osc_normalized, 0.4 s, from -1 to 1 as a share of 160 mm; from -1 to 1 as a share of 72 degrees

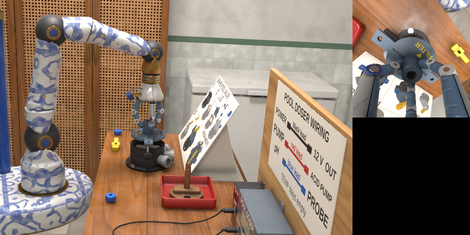R 415 0 986, 0 0 -100, 10 100 0, 33, tips 0 -24 146, 22 12 147, -21 12 146. Camera -85 -1486 1507, 36 89 -30, 93 -36 6

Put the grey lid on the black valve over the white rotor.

[-0.005, 0.002, -0.057, 0.000, 0.000, -0.007, 0.74, 0.000, 0.000, 0.000, 0.000, 0.000, 0.000, 0.000, 0.000, 0.000]
